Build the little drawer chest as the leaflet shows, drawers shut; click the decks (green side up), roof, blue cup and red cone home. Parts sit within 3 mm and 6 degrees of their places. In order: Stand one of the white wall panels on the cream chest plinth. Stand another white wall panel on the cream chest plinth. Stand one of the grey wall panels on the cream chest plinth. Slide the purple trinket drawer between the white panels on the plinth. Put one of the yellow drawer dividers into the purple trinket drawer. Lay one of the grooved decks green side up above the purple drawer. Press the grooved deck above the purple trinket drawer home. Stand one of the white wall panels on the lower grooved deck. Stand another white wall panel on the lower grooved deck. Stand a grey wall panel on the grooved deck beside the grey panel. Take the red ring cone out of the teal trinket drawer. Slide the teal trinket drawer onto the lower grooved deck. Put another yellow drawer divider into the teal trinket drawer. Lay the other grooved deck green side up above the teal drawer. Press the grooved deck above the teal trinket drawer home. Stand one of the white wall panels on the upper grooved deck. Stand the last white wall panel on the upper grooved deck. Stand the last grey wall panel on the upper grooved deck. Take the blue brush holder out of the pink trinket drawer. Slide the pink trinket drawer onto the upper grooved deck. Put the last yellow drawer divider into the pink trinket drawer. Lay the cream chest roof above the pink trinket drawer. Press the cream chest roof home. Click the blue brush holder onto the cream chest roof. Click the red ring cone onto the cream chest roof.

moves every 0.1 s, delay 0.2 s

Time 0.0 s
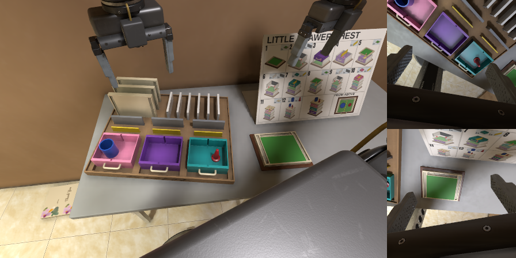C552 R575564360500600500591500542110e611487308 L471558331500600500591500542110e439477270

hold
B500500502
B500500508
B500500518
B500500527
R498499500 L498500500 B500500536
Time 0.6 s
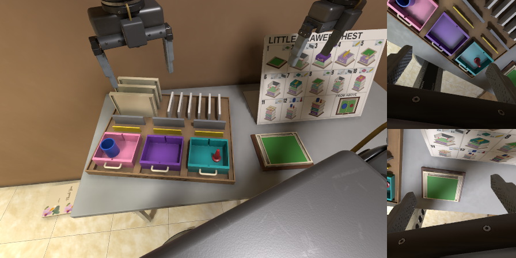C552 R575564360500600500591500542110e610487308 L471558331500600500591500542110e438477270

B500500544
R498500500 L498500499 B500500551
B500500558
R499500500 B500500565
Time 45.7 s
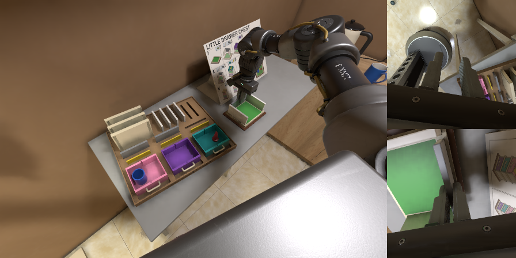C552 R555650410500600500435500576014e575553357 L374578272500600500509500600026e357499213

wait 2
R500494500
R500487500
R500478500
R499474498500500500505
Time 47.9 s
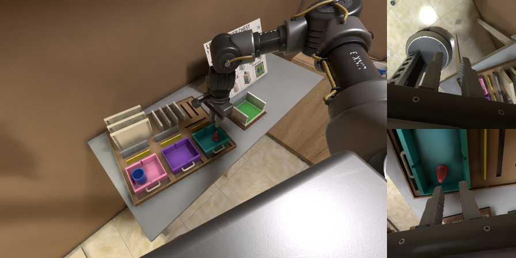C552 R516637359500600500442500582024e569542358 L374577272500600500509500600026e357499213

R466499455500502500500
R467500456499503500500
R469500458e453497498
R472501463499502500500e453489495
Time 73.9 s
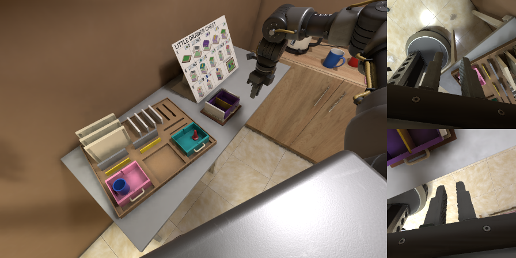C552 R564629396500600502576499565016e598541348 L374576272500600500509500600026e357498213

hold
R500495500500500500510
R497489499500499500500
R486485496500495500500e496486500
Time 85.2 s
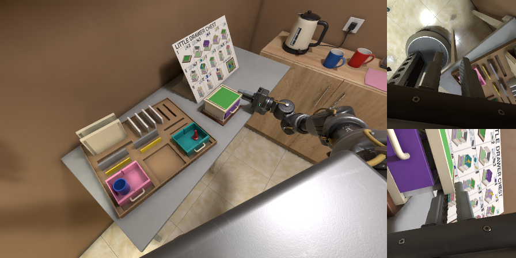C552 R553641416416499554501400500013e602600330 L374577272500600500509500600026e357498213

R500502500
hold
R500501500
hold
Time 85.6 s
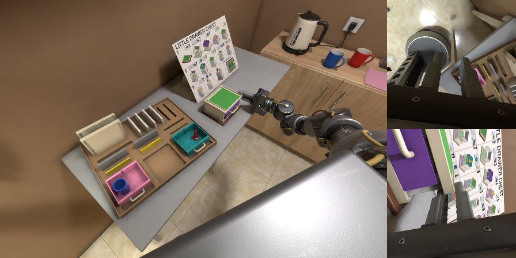C552 R552642416416499554501400500013e601602330 L374577272500600500509500600026e357498213

hold
R500500499500500500510
R500500499501500500508
R500500500
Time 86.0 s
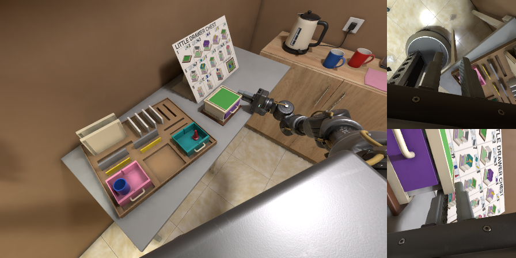C552 R553642416416499554502400501013e601602330 L374577272500600500509500600026e357498213

hold
hold
hold
hold
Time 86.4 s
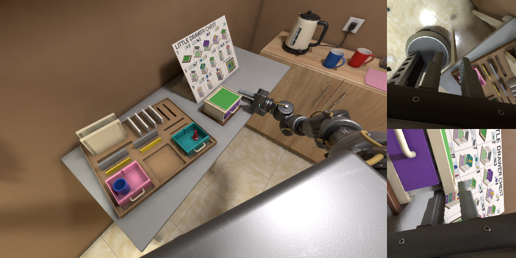C552 R552642416416499554502400500021e600603330 L374577272500600500509500600026e357498213

hold
R505499500500501499500
R509497501500502498500
R509486501
R503477501500501499479
R496477499498500497500e522457510
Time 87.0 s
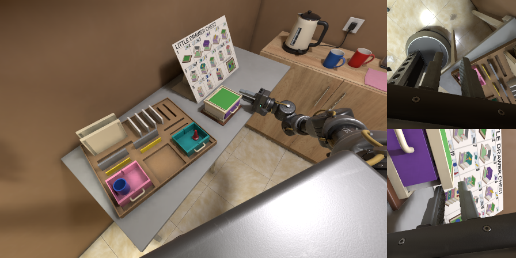C552 R555641416417500555500400500021e604599330 L374577272500600500509500600026e357498213

R488485496496500493500
R482494493493500489500
R477499490491500486500
R473502487489499484500
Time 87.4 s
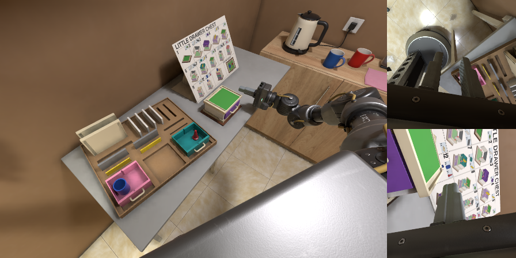C552 R552634416417507556494400503000e610586333 L374577272500600500509500600026e357498213

R471502486488499483500
R471503487489499483500
R473502487489500484500
R476502489490500485500e499482504
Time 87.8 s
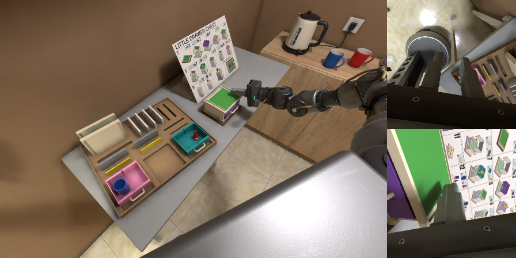C552 R540635410422534552471406519000e616566335 L374577272500600500509500600026e357498213

R481502491492500488500e496489505
R489506494495499492500e494495506
R494511497
R499512499
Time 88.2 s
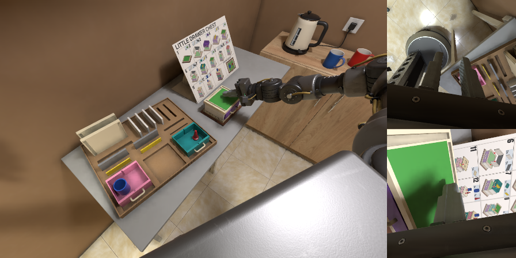C552 R532637407429552548457415529000e615561337 L374577272500600500509500600026e357498213

R500510500
R501509500
R501513500
R501515500
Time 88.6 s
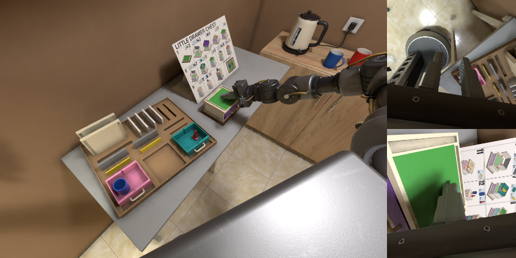C552 R532639407429552548457414528000e614562338 L374576272500600500509500600026e357498213

R501517500
R500517500
hold
hold
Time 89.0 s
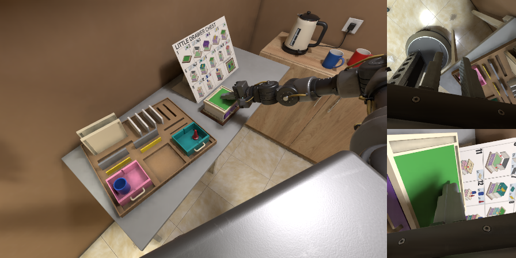C552 R532639408428550548458414527000e614563339 L374577272500600501509499600026e357498214

R500511500
R500505500
R501496500
R503487501499500500523
R508485504503500504500
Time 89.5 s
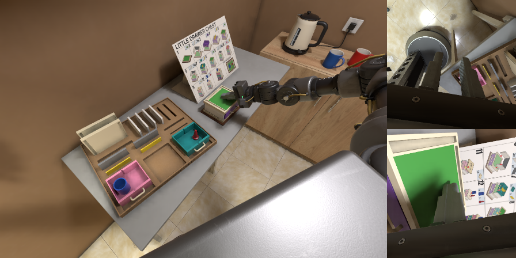C552 R532639407429552548457414528000e615562338 L374577272500600500509500600026e357498213

R515491506506500508500
R522498509508500512500
R526500512509500516500
R529500514511500517500
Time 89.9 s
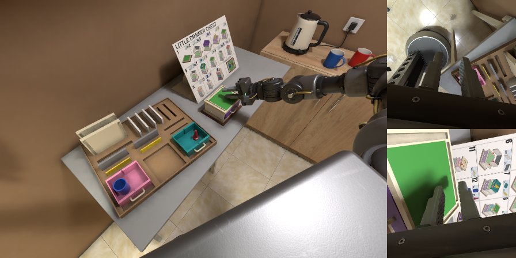C552 R535635408427547549461412526023e617562336 L374576272500600500509500600026e357498213

R529499513512500517500
R528498512511500516500
R526499509510500516500
R521503508509500513500
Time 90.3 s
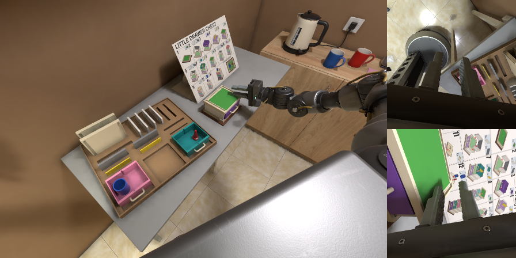C552 R546635413419524554480403513023e617572333 L374576272500600500509500600026e357498213

R516510505507500510500
R508517503e471545496
R502522500
R494517498501501501500
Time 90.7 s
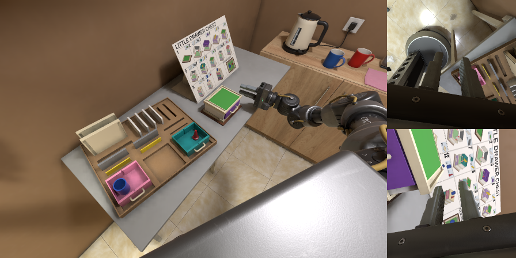C552 R555637416416502555498400501023e607594331 L374576272500600500509500600026e357498213

R490508497
R492500499
R497498500
R500497500
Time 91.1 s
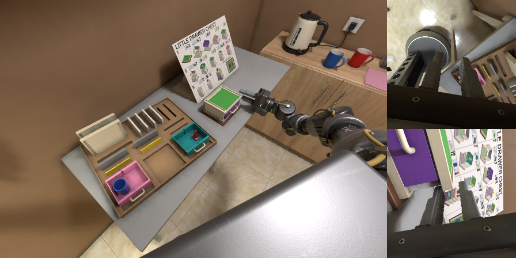C552 R553642416417500555500400500023e602600330 L374577272500600500509500600026e357498213

R501497500
hold
hold
hold
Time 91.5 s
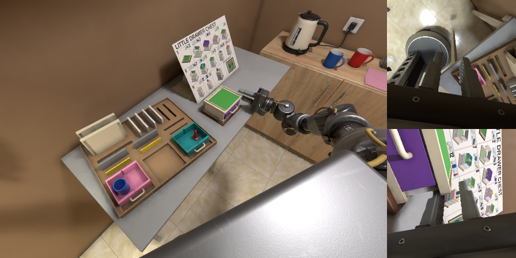C552 R553641416417500556500400500023e603598331 L374577272500600500509500600026e357498213

R499498500
R499497500
hold
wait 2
R500501499
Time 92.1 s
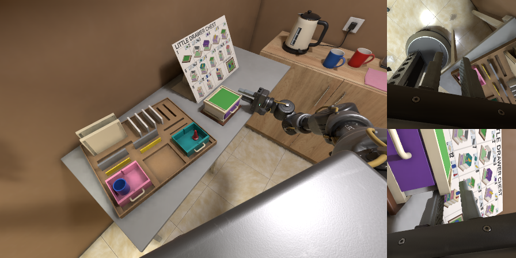C552 R552641416417500556499400500024e603597331 L374576272500600500509500600026e357498213

R501503499
R504503500
R508502501
R509500502
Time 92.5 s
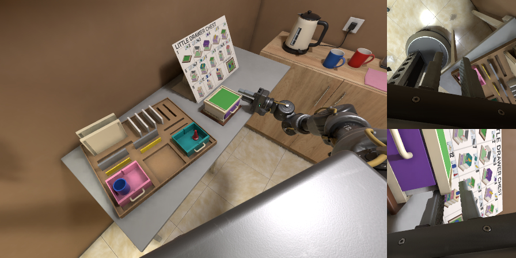C552 R553642416417500555500400499023e603599331 L374577272500600500509500600026e357498213

R507498501
R503490501
R501482500
R500472500
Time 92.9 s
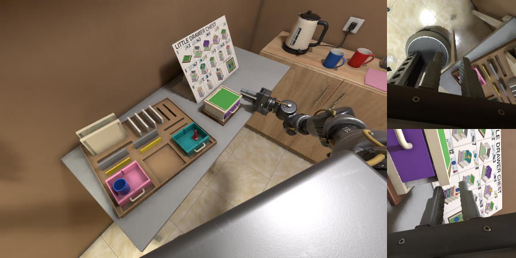C552 R556641416417500556500400500023e603599330 L374577272500600500509500600026e357498213

R500466500
R501460500
R501458499
R501460499e520461499
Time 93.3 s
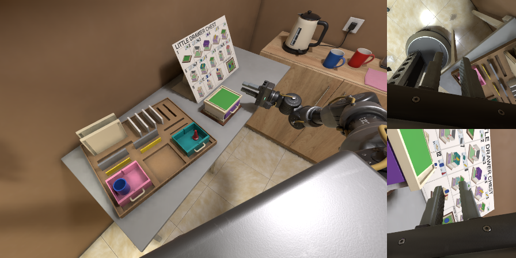C552 R556628417417500556500400500023e613584332 L374577272500600500509500600026e357498213

R500465499
R500474499
R500483500
R500491500
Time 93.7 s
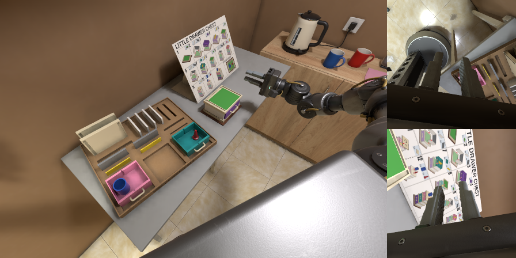C552 R556614416417500556500400500023e620571331 L374576272500600500509500600026e357498213

hold
hold
hold
B500500505
B500500519
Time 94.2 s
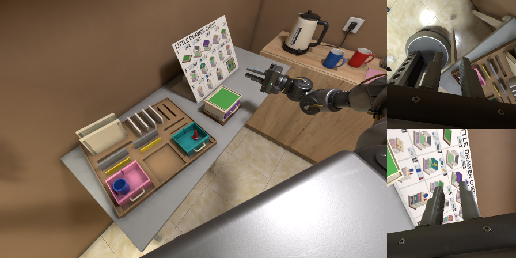C552 R556612416417500556500400500023e621570330 L374576272500600500509500600026e357498213

R499500500 B500500538
R497499500 L498500498 B500500553
R496499500 B500500559
B500500555
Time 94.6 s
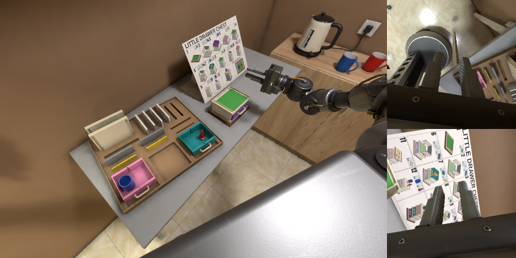C552 R556612416417500555500400500023e620570330 L374576272500600500509500600026e357498212

B500500543
B500500524
R504501500 L503499501
R504501500 L503499502
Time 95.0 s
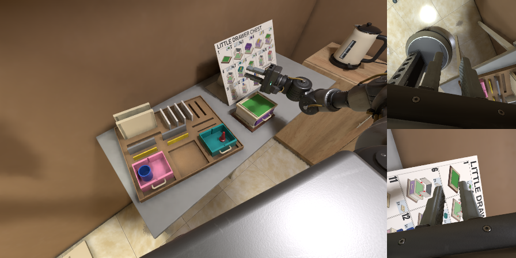C552 R556612417417500556499400499023e622570330 L374576272500600500509500600026e358498214

hold
hold
R499499499
hold
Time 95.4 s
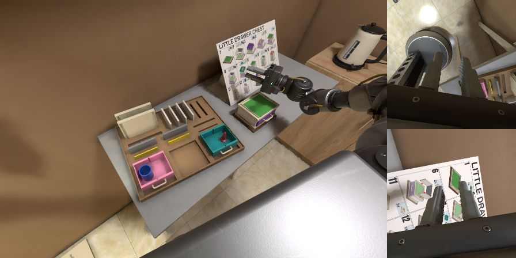C552 R556612416417500556500400500023e620570330 L374576272500600500509500600026e357498213

hold
hold
R500494500
R498488500499501500500
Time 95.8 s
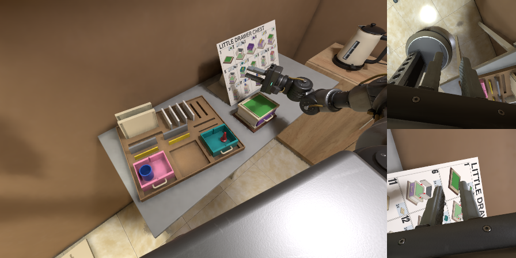C552 R556612416417500556500400500023e621570330 L374576272500600500509500600026e357498213

R494486499496504500500
R490492498492507500500
R487498497488510501500
R484505497486512501500
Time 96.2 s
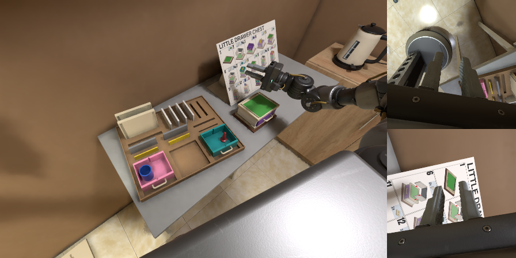C552 R555608416419502558500400503023e623567329 L374576272500600500509500600026e357498213

R482508496485513500500
R482509496485513500500
R482508495484513501500
R481509495484513501500
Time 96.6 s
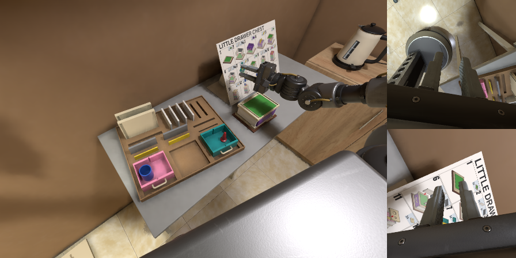C552 R547610415431515571504403524023e626562326 L374576272500600500509500600026e357498213

R482508496484513500500
R482509496484514500500
R482508495484514501500
R481510494484514501500
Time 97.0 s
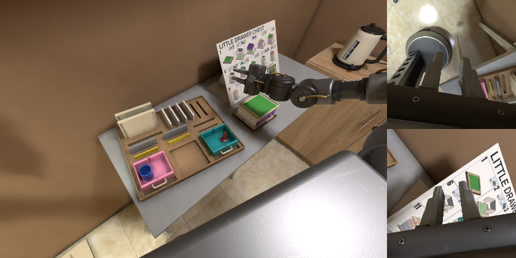C552 R541613413442528577510409541023e625561328 L374576272500600500509500600026e357498213

R481509494484513501500e483491518
R481509494484513500500e478491521
R482508494484513500500
R482509494484514500500
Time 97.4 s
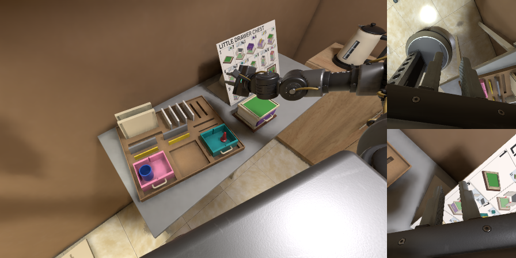C552 R533617411458546578522422558023e618558335 L374576272500600500509500600026e357498213

R482509494484514501500
R481509493484514501500
R482509493484514500500
R481509493483514500500
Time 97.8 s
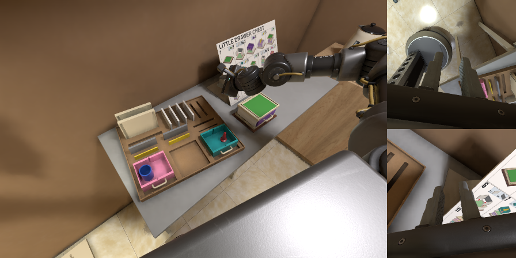C552 R526621408471562573534436568023e606555344 L374576272500600500509500600026e357498213

R481509492483514500500
R481509492483514500500e453488521
R482509491484514500500e455490518
R481509491484514501500e457491514
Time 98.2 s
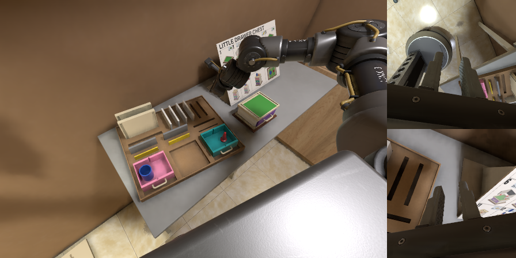C552 R519624405483576562548451573023e589551353 L374576272500600500509500600026e357498213

R481509490483514501500e459496512
R480508491483514501500
R481508491484513500500
R480508490484513500500e461495506 Le500499500
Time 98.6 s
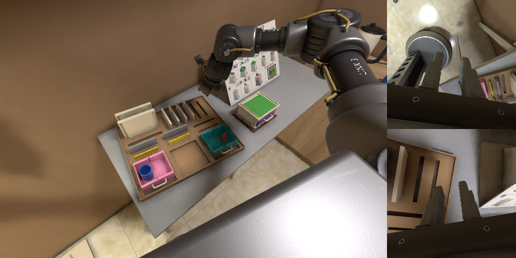C552 R511627402492588546562468572023e573549358 L374576272500600500509500600026e357498213

R480507490484514501500e460490504
R480506490484514501500e462490502
R480507490484514501500e463494501
R480507491485513501500e462495499 Le499501500
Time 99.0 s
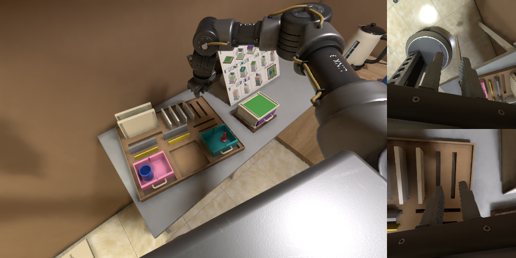C552 R504630399498596529574482565023e562547359 L374576272500600500509500600026e357498213

R481507491485512500500e464495498
R483507492487511500500e466500497
R486509494490509501500e472502496
R491517495493506500500e479507498
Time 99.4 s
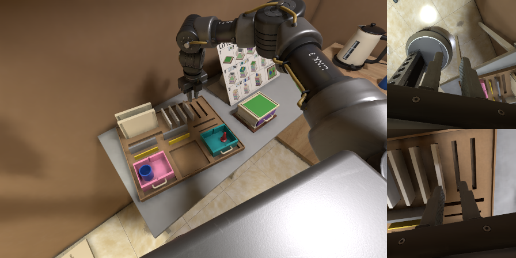C552 R496633395500600507585496552023e544545359 L374576272500600500509500600026e357498213

R496519497496503500500
R498516499
R501512500
hold
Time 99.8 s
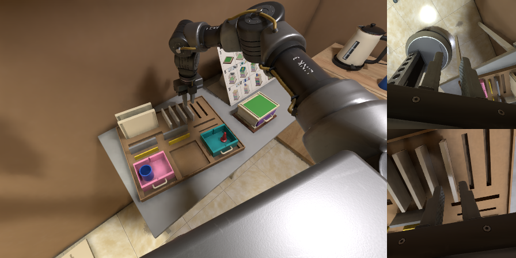C552 R493640394500600500588500547023e538549358 L374577272500600500509500600026e357498213

hold
hold
R500505500
R500511500500500501500
R500519499
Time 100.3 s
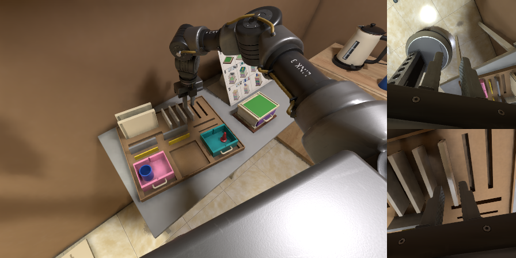C552 R493641394500600500588500547023e538549358 L374577272500600500509500600026e357498213

R500522499
R500521499
R500516500
R500509500
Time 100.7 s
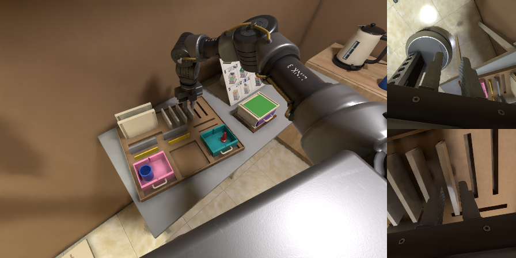C552 R493649393500600500588500547023e537555358 L374576272500600500509500600026e357498213

hold
hold
R500500500500500500477
hold
hold
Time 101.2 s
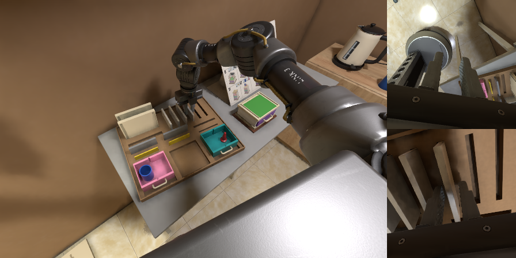C552 R493652393499600500588500547023e536557358 L374577272500600500509500600026e357498213

hold
hold
hold
hold
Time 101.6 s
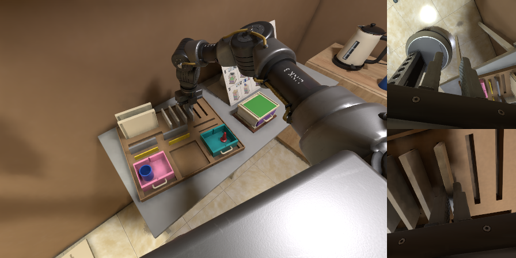C552 R493652393499600500588500547007e536557358 L374577272500600500509500600026e357498213

hold
R500494500
R500486500
R502477500
R506472499
R518475497500499500500
R532482495499498500500e536482504
